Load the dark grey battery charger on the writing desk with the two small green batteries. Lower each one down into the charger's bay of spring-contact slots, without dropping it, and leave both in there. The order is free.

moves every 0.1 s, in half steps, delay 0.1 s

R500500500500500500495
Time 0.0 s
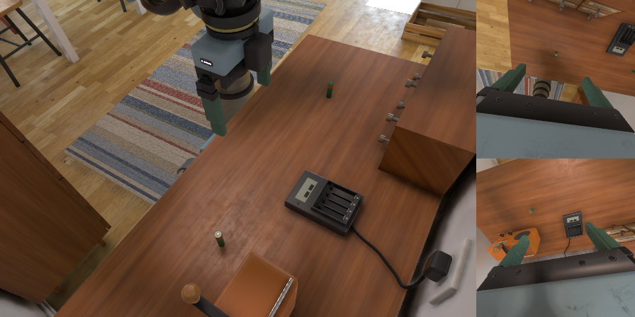C553 R491586340500600499556500583110e421532366 L553579419500600500444500417110e569538491

R497508500
R493520502502500501491
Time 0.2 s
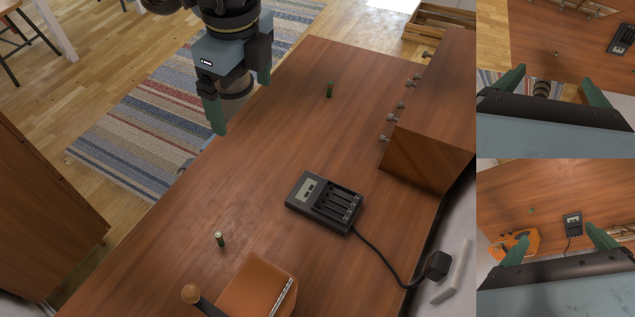C553 R491587340500600499556500583105e421533366 L553579419500600500444500417110e569538491

R482540503502496501500
R471564504503490503496
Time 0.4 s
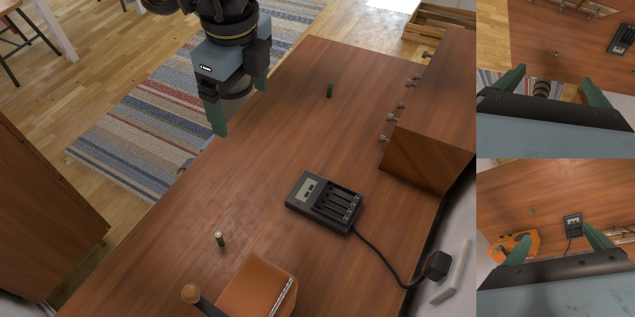C553 R489591340499600500555500583101e419535365 L553579419500600500444500417110e569538491

R458578507503482505500
R450582508504474508495
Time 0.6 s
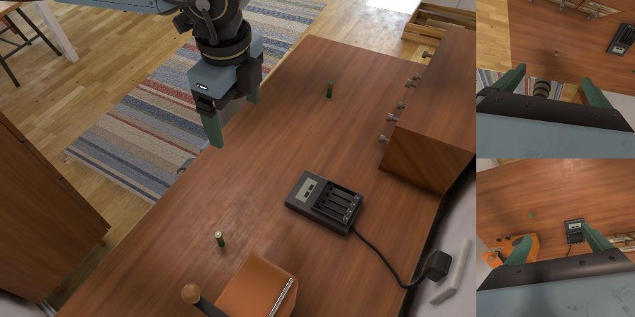C553 R485600341498600501550500587097e416540364 L553579419500600500444500417110e569538491

R447574508504470511500
R447564505505466512496
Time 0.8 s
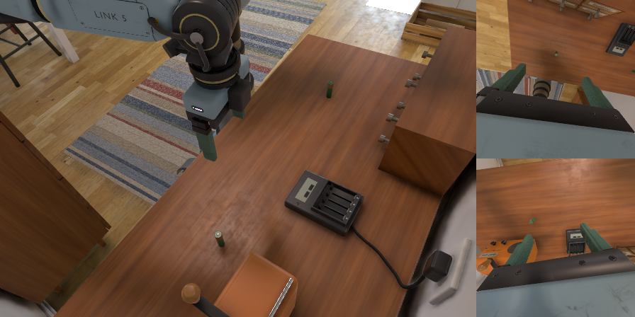C553 R479608342493600502539500592092e412546363 L553579419500600500444500417110e569538491

R445556501505466512500
R444552498503466513495
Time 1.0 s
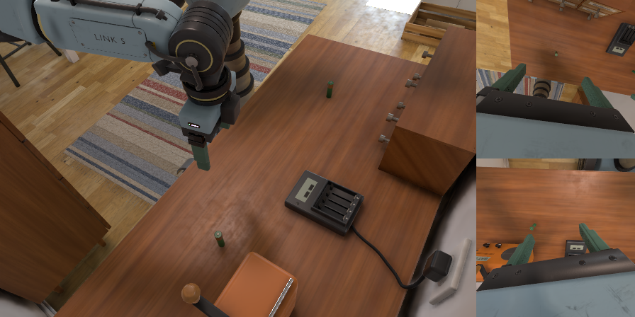C553 R473615342489599503527500596088e408552362 L553579419500600500444500417110e569538491

R445548494500466513500
R445546491501466514496
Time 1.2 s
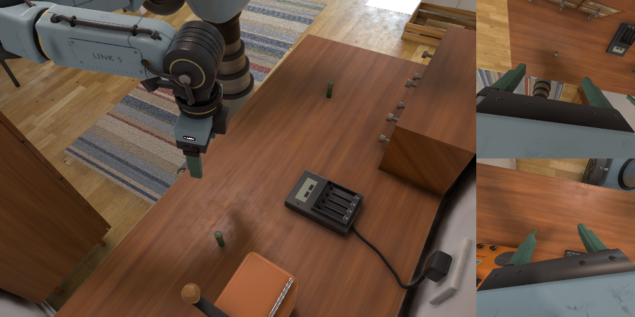C553 R467620341484599502514500599083e405558362 L553579419500600500444500417110e569538491

R446544487501466514500e478516508
R446540484500464513495
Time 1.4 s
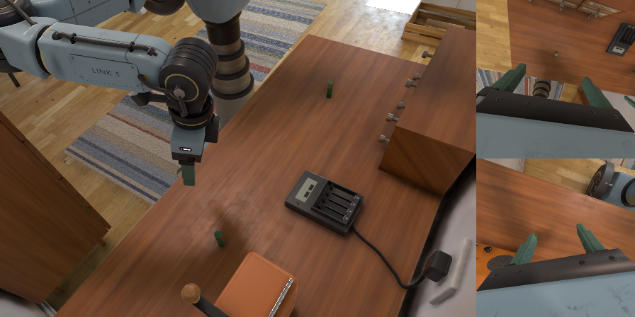C553 R461625340478598500501500600079e403561363 L553579419500600500444500417110e569538491

R446534481497464513500
R448532481497466513496
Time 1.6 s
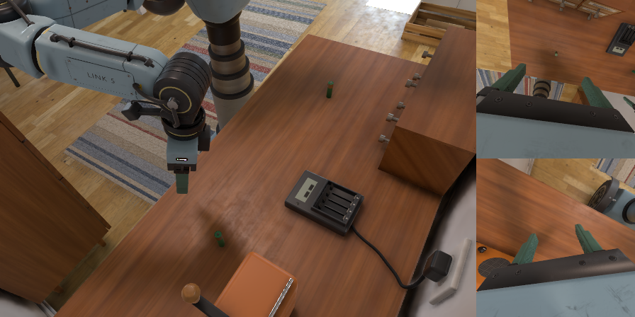C553 R455629338474596496486500599074e401557364 L553579419500600500444500417110e569538491

R452532476497466513500
R453530472497466513495
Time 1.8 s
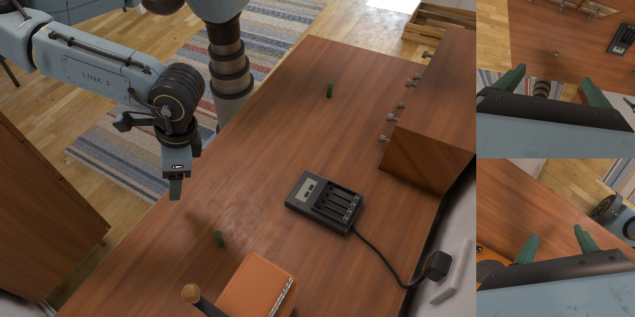C553 R450633336470595491474500596070e401554365 L553579419500600500444500417110e569538491

R454526470495466512500
R459522468494466511496
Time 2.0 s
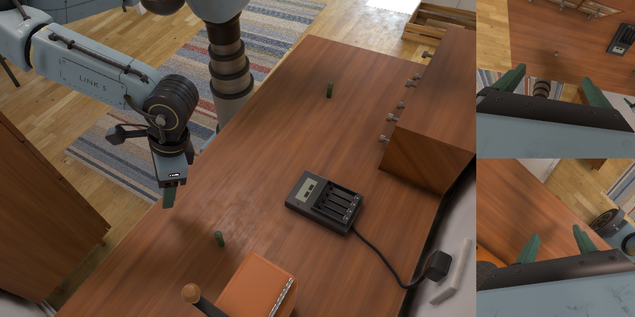C553 R444636332467593486461500592065e401552366 L553579419500600500444500417110e569538491

R463520467494466511500
R465520464494466511495
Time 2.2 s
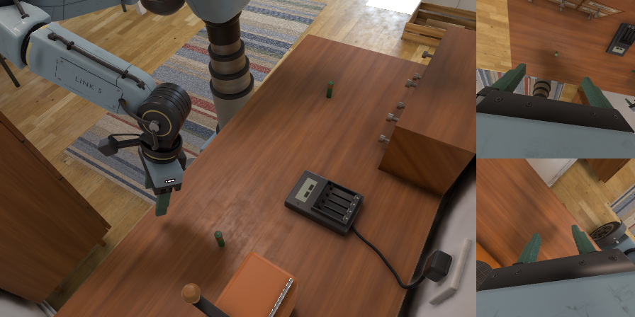C553 R440638329465592480449500586061e401550367 L553579419500600500444500417110e569538491

R468518463492466509500
R471514463491466511496
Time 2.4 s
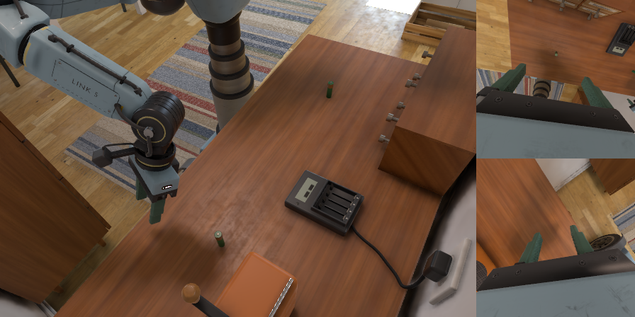C553 R436640324465590473438500579056e401549367 L553579419500600500444500417110e569538491

R476512462490466510500
R481510461491466508495
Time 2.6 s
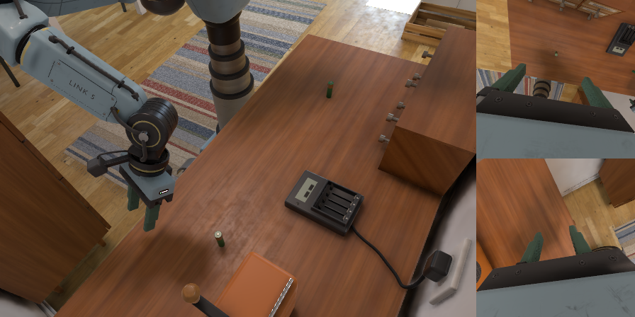C553 R434642320466587465429500570052e401548368 L553579419500600500444500417110e569538491

R483508460491464508500
R488508461489464507500
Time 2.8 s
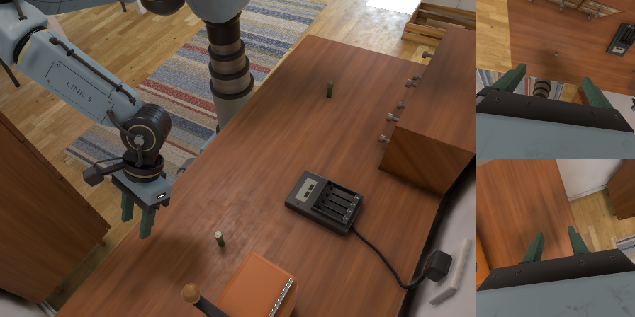C553 R432643316468585457420500560047e401547368 L553579419500600500444500417110e569538491

R492506462488466505500
R495504462488466505500
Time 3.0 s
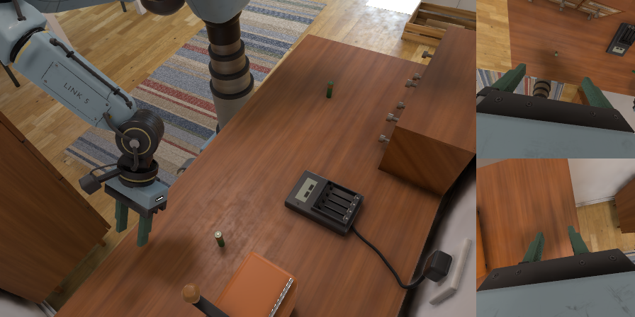C553 R431644312472582450413500548047e401546368 L553579419500600500444500417110e569538491

R501502464488466505500
R504500467487466503497
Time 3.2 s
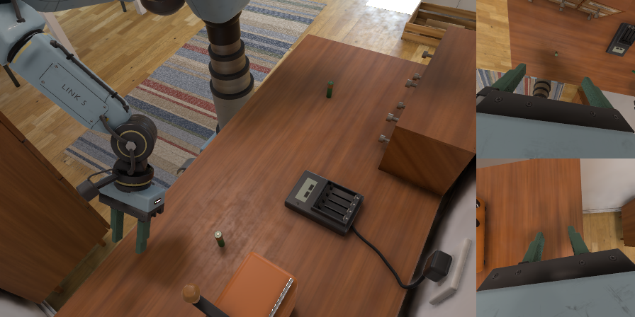C553 R431644308477579443407500536047e401546368 L553579419500600500444500417110e569538491

R507500469487466503497
R511500470487466503500
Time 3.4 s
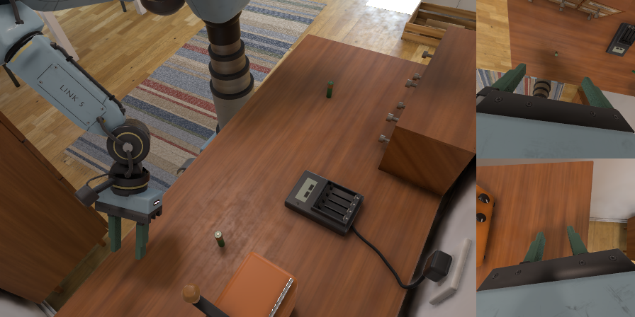C553 R431644304484576437403500524044e401546369 L553579419500600500444500417110e569538491

R514498473487466503500
R518496476487466500500
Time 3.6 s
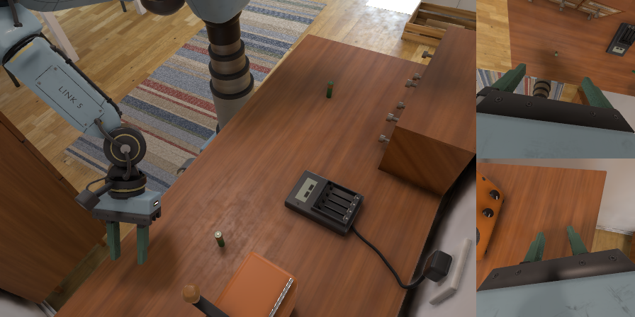C553 R433644301492573432401500511044e400546369 L553579419500600500444500417110e569538491

R521496481487464500500
R524496483487464500500
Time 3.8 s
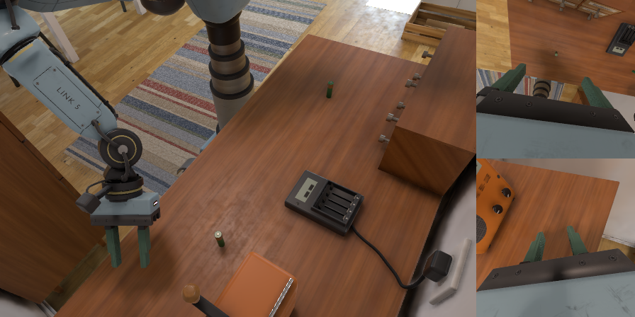C553 R435643299502569428400500497044e399547369 L553579419500600500444500417110e569538491

R526494488487466497500
R528494492488466495500
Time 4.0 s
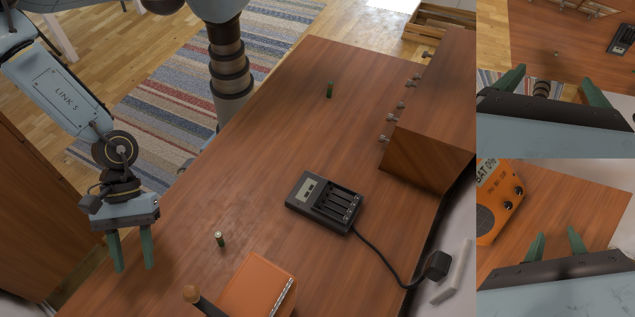C553 R438643297512566425401500484044e397548370 L553579419500600500444500417110e569538491

R529494496488466495500
R531492500487466497500
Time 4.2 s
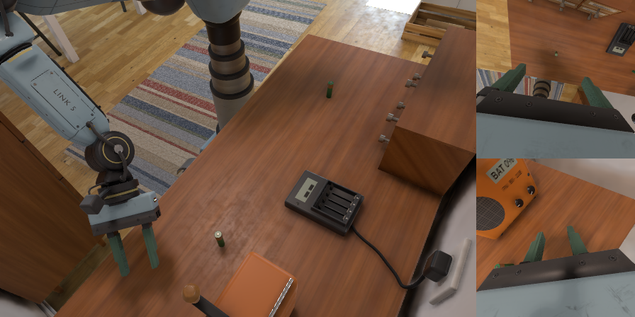C553 R441642297523562425404500471044e395550371 L553579419500600500444500417110e569538491

R533492504487466494500
R533492507488464493500
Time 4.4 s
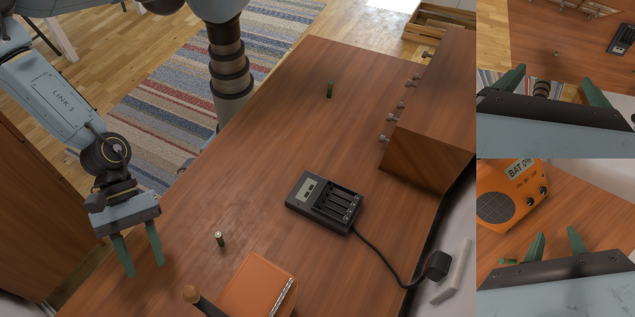C553 R445641297533558425409500459044e392552373 L553579419500600500444500417110e569538491

R534492512488464493500
R534490518488466493500
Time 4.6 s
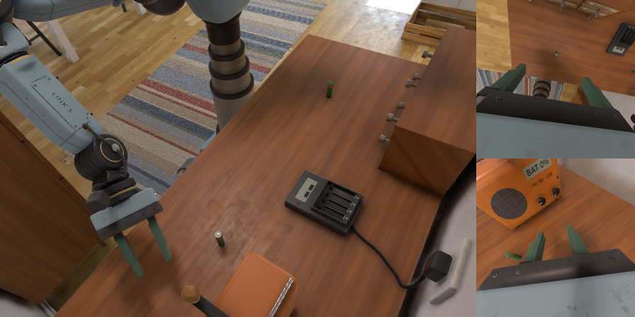C553 R448640298545553428415500447044e389556374 L553579419500600500444500417110e569538491

R535492521491468492500
R529492521492468494500
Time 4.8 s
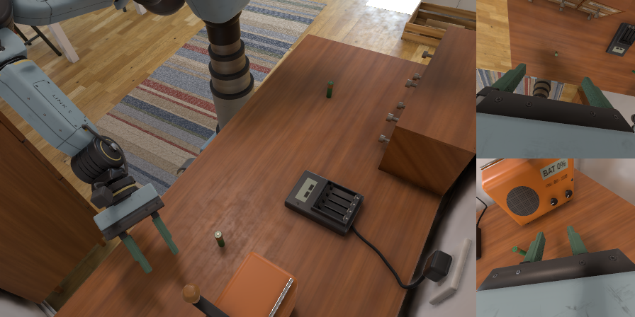C553 R452639300555549433422500437044e386559376 L553579419500600500444500417110e569538491

R528494523491470492500e476534517
R525494526491472492500e495512503
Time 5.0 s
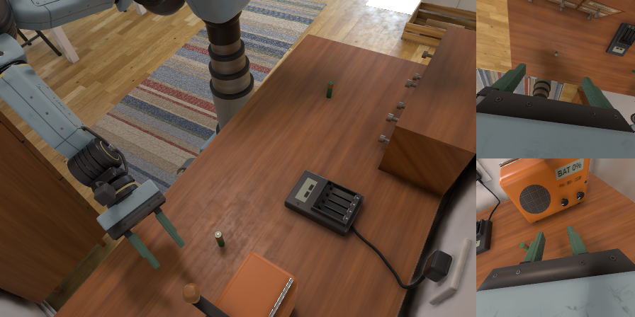C553 R455639303564546438430500429044e383563378 L553579419500600500444500417110e569538491

R527494530494470492500
R529494537495468491500
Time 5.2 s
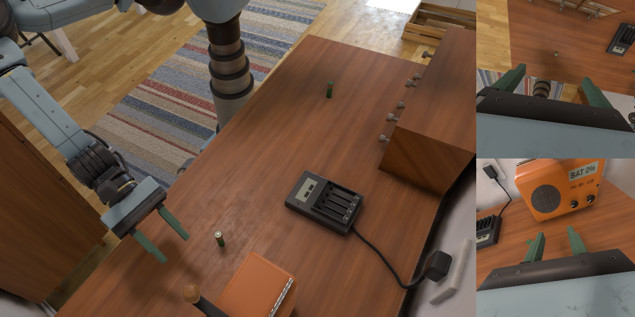C553 R458638306571542444438500421044e383563378 L553579419500600500444500417110e569538491

R530492543493466489500
R526498547493464489500
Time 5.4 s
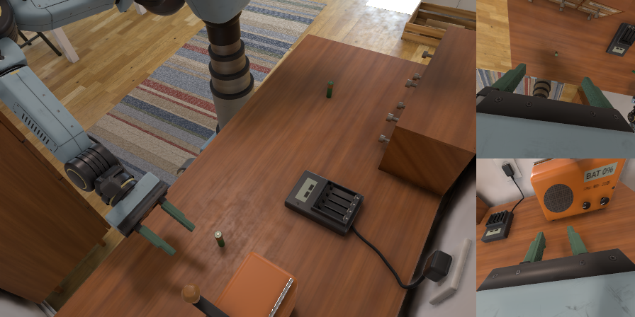C553 R461637311580538453449500414044e385562376 L553579419500600500444500417110e569538491

R520506548495466488500
R509530536498474490500
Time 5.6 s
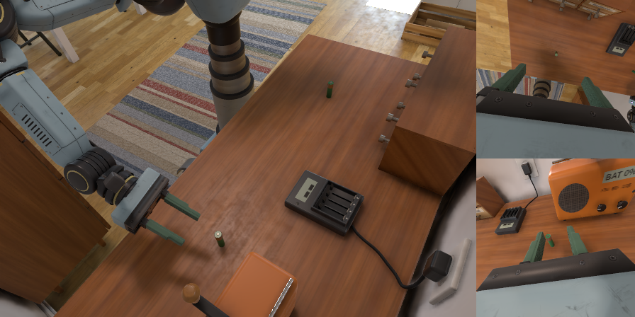C553 R464638316587533463461500408044e386562375 L553579419500600500444500417110e569538491

R500558518499486494500
R498560506500494497500
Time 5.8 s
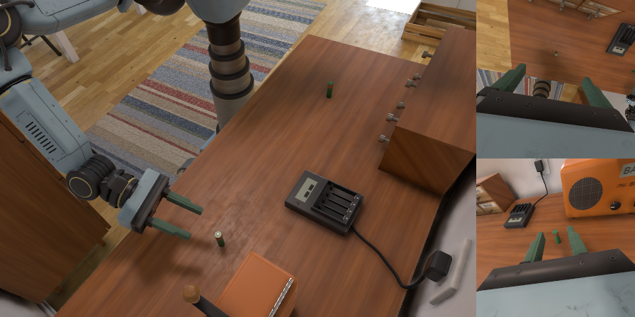C553 R464644318589531468466500406044e389566372 L553579419500600500444500417110e569538491

R500542500498498499500
R501522498
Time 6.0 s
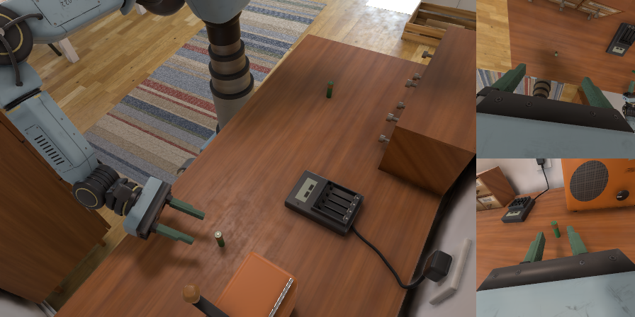C553 R464649318590531469467500405044e391569370 L553579419500600500444500417110e569538491

hold
hold
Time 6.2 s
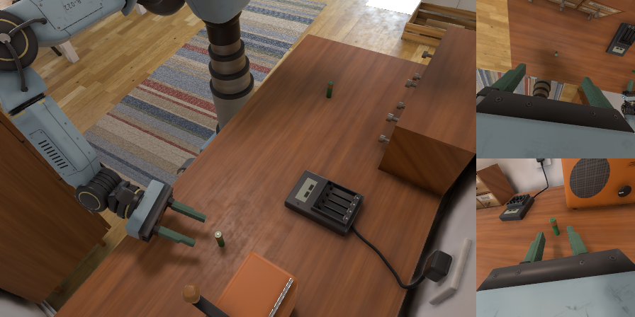C553 R464650318590531469467500405044e392570369 L553579419500600500444500417110e569538491

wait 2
R504502498
R511504499
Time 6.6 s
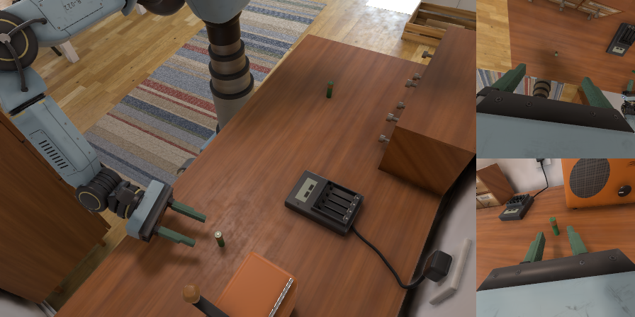C553 R464650318590531469467500406044e392570369 L553579419500600500444500417110e569538491

R521508497
R529512493
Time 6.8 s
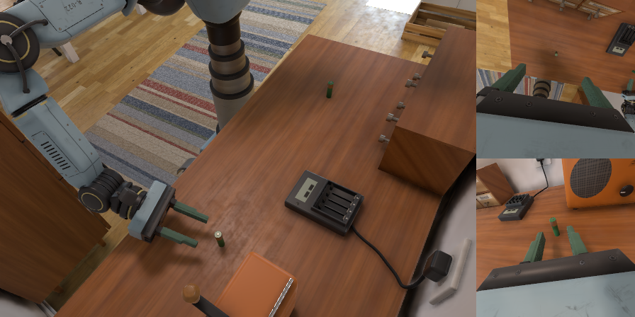C553 R466651318590531469467500405044e393571368 L553579419500600500444500417110e569538491

R533514491
R533512491500500500482
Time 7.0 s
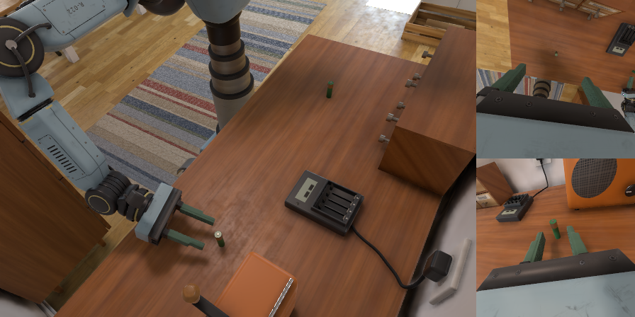C553 R470652317590531469467500405044e394573367 L553579419500600500444500417110e569538491

R524508493
R515506494
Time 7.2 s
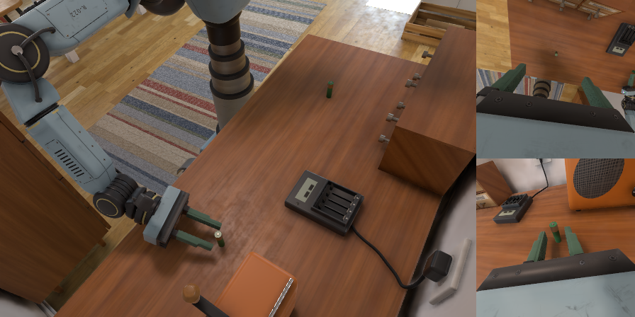C553 R473653316590531469467500405026e396575366 L553579419500600500444500417110e569538491

hold
hold
